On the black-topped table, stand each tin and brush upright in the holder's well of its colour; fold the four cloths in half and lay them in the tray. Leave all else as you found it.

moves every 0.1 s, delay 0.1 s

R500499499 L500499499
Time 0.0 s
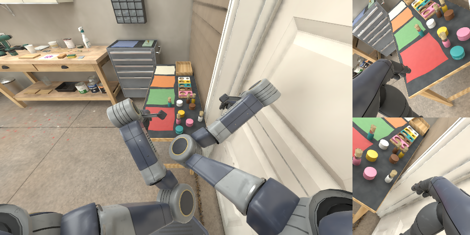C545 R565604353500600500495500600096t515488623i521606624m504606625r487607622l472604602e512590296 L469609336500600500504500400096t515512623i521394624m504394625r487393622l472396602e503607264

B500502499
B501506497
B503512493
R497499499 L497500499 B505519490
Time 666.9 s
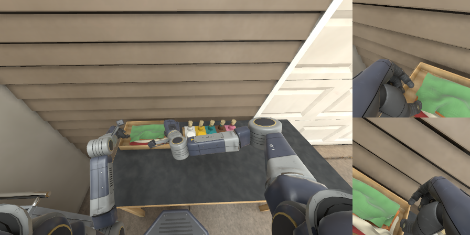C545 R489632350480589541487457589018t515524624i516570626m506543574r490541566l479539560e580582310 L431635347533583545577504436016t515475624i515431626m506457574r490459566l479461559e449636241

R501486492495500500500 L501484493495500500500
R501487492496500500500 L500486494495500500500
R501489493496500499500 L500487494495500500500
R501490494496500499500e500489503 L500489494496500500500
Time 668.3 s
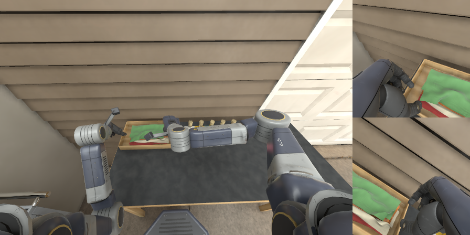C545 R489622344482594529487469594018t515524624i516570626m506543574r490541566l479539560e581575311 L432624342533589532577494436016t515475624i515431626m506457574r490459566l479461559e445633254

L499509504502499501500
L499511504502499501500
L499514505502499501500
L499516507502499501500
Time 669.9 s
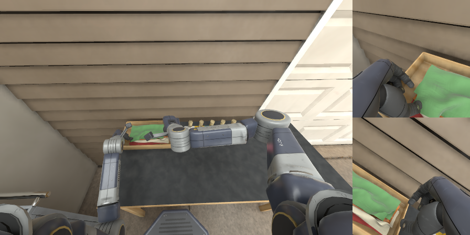C545 R489622344482594529487469594018t515524624i516570626m506543574r490541566l479539560e581575311 L429654355526586543581505441016t515475624i515431626m506457574r490459566l479461559e449635242

L500507501
L500504500
L500502499
hold
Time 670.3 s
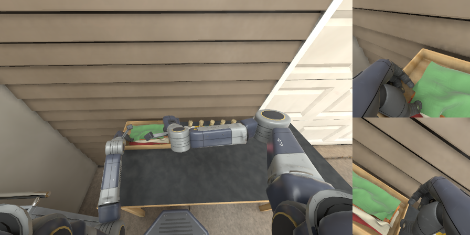C545 R489622344482594529487469594018t515524624i516570626m506543574r490541566l479539560e581575311 L429658356526586544581505441016t515475624i515431626m506457574r490459566l479461559e449635242

hold
hold
hold
L500500502501500503500
L499500504502500506500
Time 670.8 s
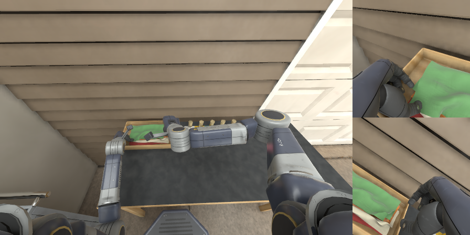C545 R489622344482594529487469594018t515524624i516570626m506543574r490541566l479539560e581575311 L429658356526586544581506442016t515475624i515431626m506457574r490459566l479461559e449635242

L499500505502500507500
L499499505502500507500
L499499506502500506500
L498499506502499504500
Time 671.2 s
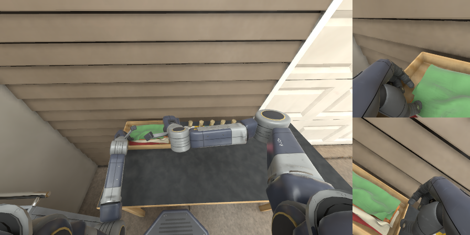C545 R489622344482594529487469594018t515524624i516570626m506543574r490541566l479539560e581575311 L428658358517587546580515442016t515475624i515431626m506457574r490459566l479461559e449635242

L498499506502499503500
L498499505501500503500
hold
L500499500
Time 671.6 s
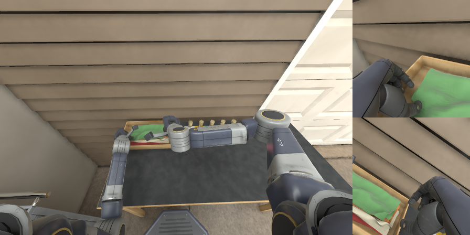C545 R489622344482594529487469594018t515524624i516570626m506543574r490541566l479539560e581575311 L426658361512587547579520442016t515475624i515431626m506457574r490459566l479461559e449635244

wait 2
L500500499
L500501500
L499501502
L498500504
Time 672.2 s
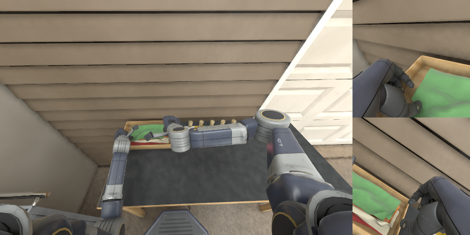C545 R489622344482594529487469594018t515524624i516570626m506543574r490541566l479539560e581575311 L426659362512587548579520442016t515475624i515431626m506457574r490459566l479461559e449635244

L498499505
L499499505
hold
L500499500
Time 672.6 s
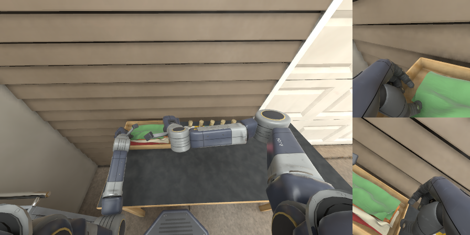C545 R489622344482594529487469594018t515524624i516570626m506543574r490541566l479539560e581575311 L426659364512587548579520442016t515475624i515431626m506457574r490459566l479461559e448635246

hold
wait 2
L500499501
L499499503
L500495502
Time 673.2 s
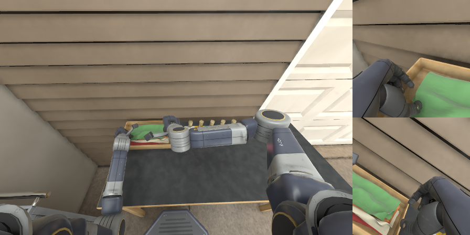C545 R489622344482594529487469594018t515524624i516570626m506543574r490541566l479539560e581575311 L426659364512587548579520442016t515475624i515431626m506457574r490459566l479461559e448635247

L500491500
L500488498
L500486496
L500483493
